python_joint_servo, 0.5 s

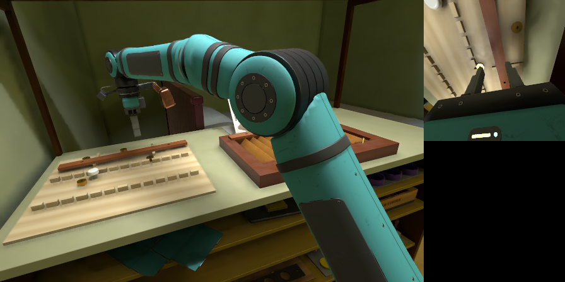R joints -41 27 62 0 91 113, 711 569 108, 0 -1 -100, 95 32 0, 46. Base. Camera -43 322 346, 93 -2 -37, -4 -100 -7
arm.servo_j([-0.720, 0.478, 1.085, -0.005, 1.581, 1.964])
arm.gripper.move(0.046)
base.move(0.000, 0.000, 0.000)

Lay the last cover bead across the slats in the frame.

arm.servo_j([-0.761, 0.532, 1.046, -0.001, 1.556, 1.996])
